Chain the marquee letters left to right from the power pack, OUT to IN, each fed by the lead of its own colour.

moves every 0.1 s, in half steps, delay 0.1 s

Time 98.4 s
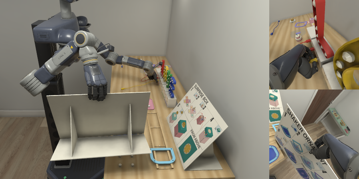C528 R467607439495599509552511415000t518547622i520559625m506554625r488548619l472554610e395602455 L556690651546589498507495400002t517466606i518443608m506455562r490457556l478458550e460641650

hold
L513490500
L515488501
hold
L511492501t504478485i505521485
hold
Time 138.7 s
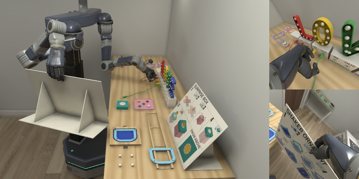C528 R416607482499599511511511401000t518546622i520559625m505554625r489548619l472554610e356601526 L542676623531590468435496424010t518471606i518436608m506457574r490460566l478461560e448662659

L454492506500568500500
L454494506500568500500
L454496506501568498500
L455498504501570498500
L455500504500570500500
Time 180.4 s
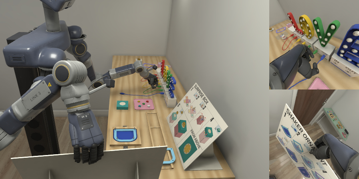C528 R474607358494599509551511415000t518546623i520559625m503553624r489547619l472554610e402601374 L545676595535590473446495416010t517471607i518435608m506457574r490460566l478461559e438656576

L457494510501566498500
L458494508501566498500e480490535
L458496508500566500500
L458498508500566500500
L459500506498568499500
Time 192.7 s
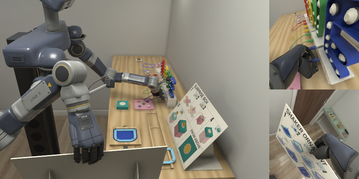C528 R474607358495599509551511415000t518546623i520559625m503553624r489547619l472554610e402601374 L559690580546589500511495401001t518465606i519443608m506455563r490457556l478458551e462645573

L506498501t504477486i504521484
L508498502t504477485i505522483
L508498502
L510496503
L513496502
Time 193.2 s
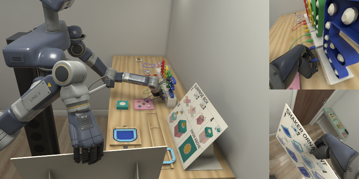C528 R474607358495599509551511415000t518546623i520559625m503553624r489547619l472554610e402601374 L559690580545589500511495401001t517465606i518443608m506455563r490457556l478458551e463644572

L513496500
L515496501
L515496501
L515494501
hold
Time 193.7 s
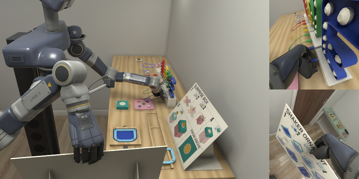C528 R474607358495599509551511415000t518546623i520559625m503553624r489547619l472554610e402601374 L560690580545589500512495401001t515465606i518443609m506455563r490457556l478458551e465643572

hold
hold
hold
hold
L509496500
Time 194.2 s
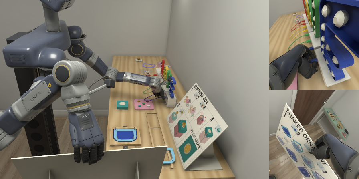C528 R474607358495599509551511415000t518546623i520559625m503553624r489547619l472554610e402601374 L561690580545589500511495401001t515465606i518443609m506455563r490457556l478458551e465643572

L512496499
hold
Lt508477485
hold
hold
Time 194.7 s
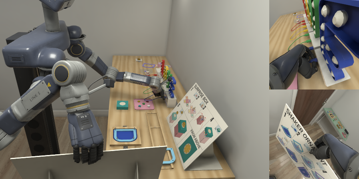C528 R474607358495599509551511415000t518546623i520559625m503553624r489547619l472554610e402601374 L561690580545589501512495401001t516465606i518443609m506455563r490457556l478458551e465643571

L508496502t504487494i503513493
L504498502500500500500t499500500i500501500
L501500503t499501500i500499500
L497500501t499503500i500497500
L495500502t500504501i500496500
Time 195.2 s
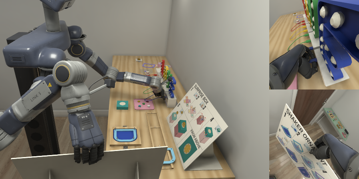C528 R475607358494599509551511415000t518546623i520559625m503553624r489547619l472554610e402601374 L562690580545589501512495401003t515467606i518441609m506455563r490457556l478458551e465643571

Lt500504500
Lt500501500i499496500m500501502r500501502l500501501
Lt501499499i499498499m500501506r500502503l501502503
Lt502499500i500499499r500502507l501502506
Lm500500506l500501504
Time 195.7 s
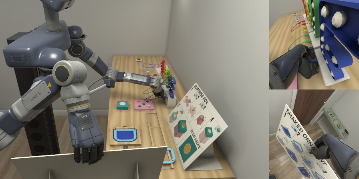C528 R474607358495599509551511415000t518546623i520559625m503553624r489547619l472554610e402602374 L561690580545589501512495401007t516469606i518437608m506456568r490459560l478460554e465643572

L495494502m500500506r500500503l500500502
Rt493530481i499473486m502491495r500497498 L488484501r500500502l500500502e496498512
L477466502r500500502
L463444502m500500501r500500502
Rt493530482m500493497 L453436501i500501500m500500501r500500502l501500501
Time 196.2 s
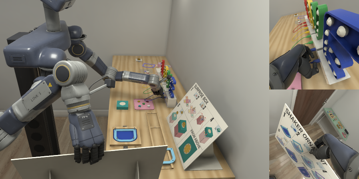C528 R474607358494599509551511415000t518546622i520558625m505553624r488548619l472554610e402601374 L557683580545589501512495401007t517469607i518436608m506457573r490459565l478460558e462644575

L447438498
L452450498r500501501l501500501
Rm501491496 L464468500l500501501
L479482501
L490494502
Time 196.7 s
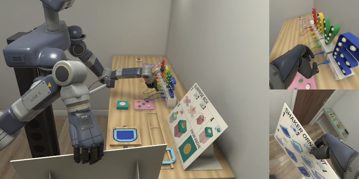C528 R474607358494599509551511415000t518546623i521558625m505554625r488548620l472554610e402601374 L546671579545589501512495401007t517469607i518437608m506457574r490460566l478461559e456648577

Rm500493496
hold
hold
Lt500501501i499499502
Lt501507509i498490511
Lt501519517i497475517
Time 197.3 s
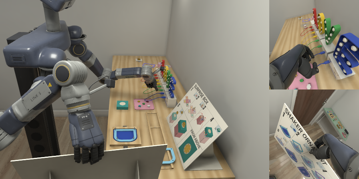C528 R474607358494599509551511415000t518546622i521558625m505554625r488548620l472554610e402601374 L546671579545589501512495401008t517470608i517436610m506457574r490460566l478461559e456648577

Lt499533515i497466512
Lt498533507i500474504
Li501484498
Lt498510498
Lt499504499
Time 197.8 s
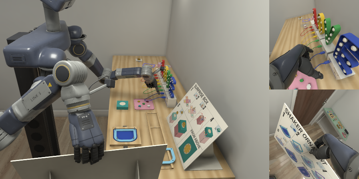C528 R474607358494599509551511415000t518546622i521558625m505554625r488548620l472554610e402601374 L546671579545589501512495401067t516509624i515397625m506457574r490460566l478461559e456648577

hold
hold
L496498500500508500500t500499500i500502500
L492498498502520501500t500491501i500510501
L486500493501536503500t500487501i500512501e464514518
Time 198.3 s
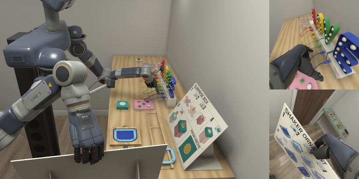C528 R474607358494599509551511415000t518546622i521558625m505554625r488548620l472554610e402601374 L546671579544590498505496400065t515509624i515400626m506457574r490460566l478461559e454649578

L479500487501550503500t500485501i500511500e451518522
L479500485503560504500t500487500i500510500e442520518
L479500480503566504500t500487500i500511500e444516514
L482500478503568504500t500488500i500511500e450512515
L488500476504568502500t500496500i500503500e461506516
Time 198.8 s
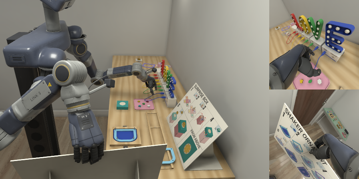C528 R474607358494599509551511415000t518546622i521558625m505554625r488548620l472554610e402601374 L540671573534591478451497413034t515487624i515420626m506457574r490460566l478461559e439653583

L496498473504570502500t501482498i501516498m500500498r500499498l501499498e476496521
L501498471505570503500t500498500i500503500m500499500r500499500l501500500e488488528
L505500473506568501500t500495499i500508499m500500501e501480534
L511502474504568500500t499506500i499495500r500500501l500500501e512472538
L514500478503564499500e522468536
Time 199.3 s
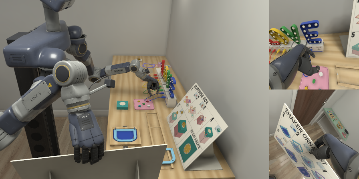C528 R474607358494599509551511415000t518546622i521558625m505554625r488548620l472554610e402601374 L541672564513593467408499461021t515479624i515428625m506457574r490459566l479461559e437649590

L514498480503556499500e528468530
L510500485503542499500e525474522
L506500492503526499500
L501498498500512500500
hold
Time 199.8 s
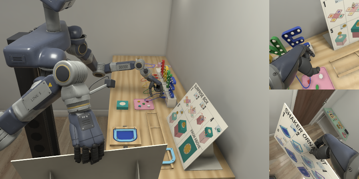C528 R474607358494599509551511415000t518546622i521558625m505554625r488548620l472554610e402602374 L543672560502594466400500494027t515483624i515424625m506457575r490459566l479461559e442643596

hold
Ri499474487m499492496r501495497
hold
B500504500
Rm501491495 B500511500
B500519500
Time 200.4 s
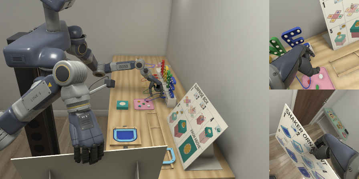C528 R474608359494599509551511415000t517546622i520559625m504553625r488548619l472554610e402601376 L543671561502594466400500494027t515483624i515424625m506457575r490459566l479461559e442644598

L497502510 B499526500
B499533500
B499540500
B500546500
B500551500
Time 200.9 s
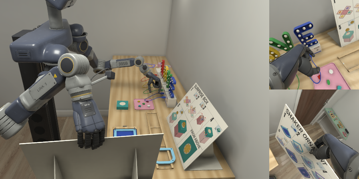C528 R473607377495599509551511415000t517546622i520559625m505553624r488548619l472554610e400601395 L542672579502594466400500494027t515483624i515424625m506457575r490459566l479461559e441644617

B499556499
B499561499
B499564500
B499567500
B499569500
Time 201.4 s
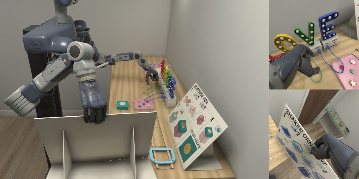C528 R470607410494599509551511415000t517546622i520559625m505553624r488548619l472554610e398601429 L540672611502594466400500494027t515483624i515424625m506457575r490459566l479461559e438644650

B499571500
B499571500
B499570500
B499569500
B499567500
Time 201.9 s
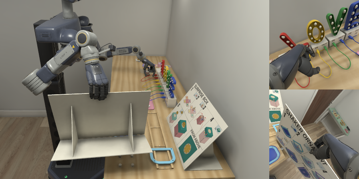C528 R468607449494599509551511415000t517546622i520559625m505553624r488548619l472554610e395602468 L537672650502594466400500494027t515483624i515424625m506457575r490459566l479461559e436644689

B499564499
B499560499
B499555500
B499550500
B499545500
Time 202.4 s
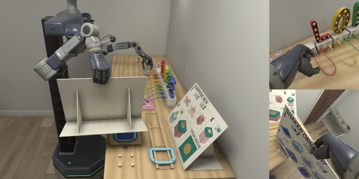C528 R465607482495599509551510415000t517546622i520559625m505553624r488548619l472554610e393602500 L535672684502594466400500494027t515483624i515424625m506457575r490459566l479461559e434644721

B499539500
B500532500
B500525500
B500518500
B500510500
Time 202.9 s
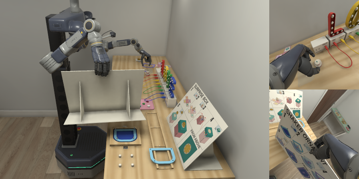C528 R464607500494599509551510415000t517546622i520559625m505553624r488548619l472554610e392602516 L534672702502594465400500494027t515483624i515424625m506457575r490459566l479461559e433644737

hold
hold
L500504496
L504512497
L513522497
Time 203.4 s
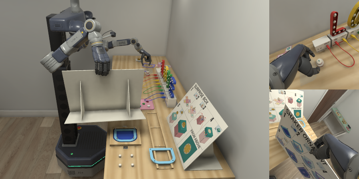C528 R464607501495599509551511415000t517546622i520559625m505553624r488548619l472554610e391602517 L534673702502594466400500494027t515483624i515424625m506457575r490459566l479461559e433644738

L518532496
L516542495
L514546494
L509544496
L504540497501498498500
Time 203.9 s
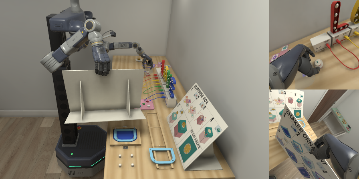C528 R464607501494599509551511415000t517546622i520559625m505553624r488548619l472554610e392602517 L539683701501594466400499495027t515483624i515424625m506457575r490459566l479461559e436645734

L500530500
L499518502
L498508504
hold
hold
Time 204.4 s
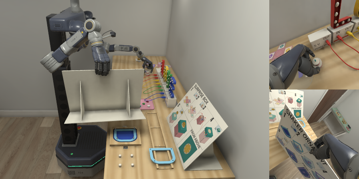C528 R464607501495599509551511415000t517546622i520559625m505553624r488548619l472554610e391602517 L539689700502594466400500494027t515483624i515424625m506457575r490459566l479461559e435647733

hold
Lt500495500i500504500
hold
Li500504500
Lt500497500i500504500
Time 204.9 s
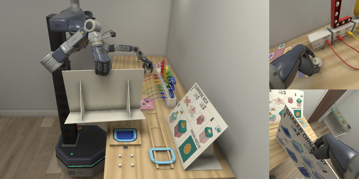C528 R464607501494599509551511415000t517546622i520559625m505553624r488548619l472554610e391602517 L539689700502594466400500494022t515479624i515427625m506457575r490459566l479461559e435647733

hold
Lt500497500i500504500
Lt500497500i500504500
Li500504500
Lt500497500i500504500
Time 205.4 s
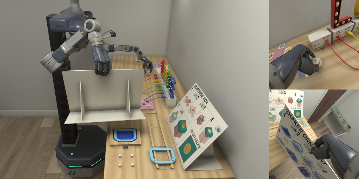C528 R464607501494599509551511415000t517546622i520559625m505553624r488548619l472554610e391602517 L539689700502594466400500494015t515475624i515432625m506457575r490459566l479461559e435647733

Lt500497500i500499500
Lt500499500i500502500
Lt500494499i501508498m500500498r500500498l500500499
Lt501489497i502514496m500500497r500500497l500500497
Lt501487497i502514496m500500497r500500497l501500497
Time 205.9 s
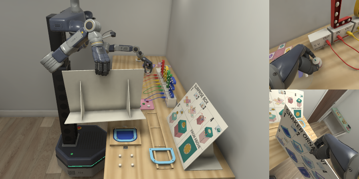C528 R464607501494599509551511415000t517546622i520559625m505553624r488548619l472554610e391602517 L539689700502594466400500494014t515474624i515434625m506457573r490459565l479461559e435647733

Lt501486496i502513496m500500497r500500497
Li501512497m500500497r500500497l501499498
Lm500500497r500500497l500500498
Lm500500497r500500497l500500498
Lm500500497r500500497l500500498
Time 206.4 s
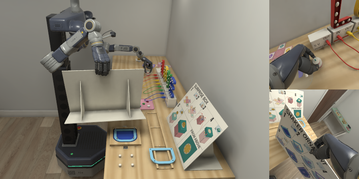C528 R464607501495599509551511415000t517546622i520559625m505553624r488548619l472554610e391602517 L539689700502594466400500494012t515473624i515435625m506456568r490460561l479460555e435647733

hold
Lm500500497r500499498l500499498
Rm500491496r501497498
hold
Lt502487497m500499498r500499499l500499499
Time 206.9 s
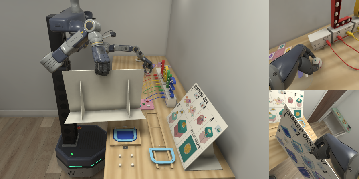C528 R464607501495599509551511415000t517546622i520559625m504553625r488548619l472554610e392602517 L539689700502594466400500494012t515473624i515436625m507456564r490459557l478459552e435647733

hold
L499490502
L497476501r499499499e505490512
L497452501
L497434496
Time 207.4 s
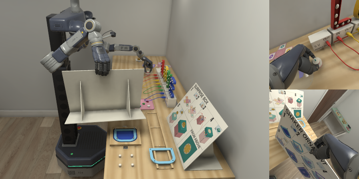C528 R464607501494599509551511415000t517546622i520559625m504553625r489548619l472554610e392602517 L539686700502594466400500494012t515473624i515436625m507455562r490458556l478458551e436645735

L497432476
L495442453
L494464432
L493484420e524496483
Rm501490494r500497498 L492496413e526498480
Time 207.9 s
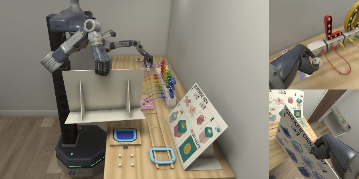C528 R464607501494599509551511415000t517546622i520559625m504553625r489548619l472554610e392601517 L539672688502594466400500493012t515473624i515436625m507455562r490457556l478458551e441643733

L493498416
L491498415
L493496416
L494496414
L491498415e535492466
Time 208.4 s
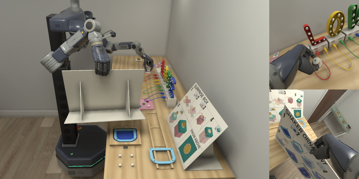C528 R464607501494599509551511415000t517546622i520559625m504553624r488548619l472554610e391602517 L537671664502594466400500494012t515473624i515436625m507455562r490457556l478458551e449643725

L491498415e535490466
L494500419e533492461
L494520428e523500460
L494542441e511508465
L494560468e497514476
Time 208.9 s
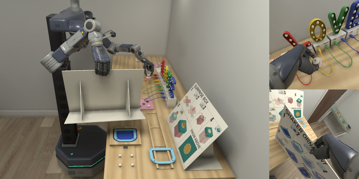C528 R464607501494599509551511415000t517546622i520559625m504553624r488548619l472554610e391602517 L536674642502594466400500494012t515473624i515436625m507455562r490457556l478458551e456643715

L496564491
L497550501
L496532503
L498520504
L499512502
